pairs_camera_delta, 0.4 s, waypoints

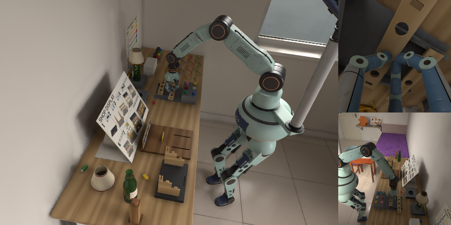R 9 -155 1575, -8 74 66, -98 -17 7, 3, tips 0 -12 146, 6 6 144, -5 6 145. Base. Camera 971, 9 -75 -66

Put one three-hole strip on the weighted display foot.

position x=+5 y=-27 z=-61 rotation rx=+2.5 ry=-2.4 rz=+5.1 grip=-3 thumb thumb_x=+0 thumb_y=+16 thumb_z=-9 index index_x=-13 index_y=-9 index_z=-9 middle middle_x=+14 middle_y=-11 middle_z=-11 | base forward=+0 left=+0 turn_left=+0.0
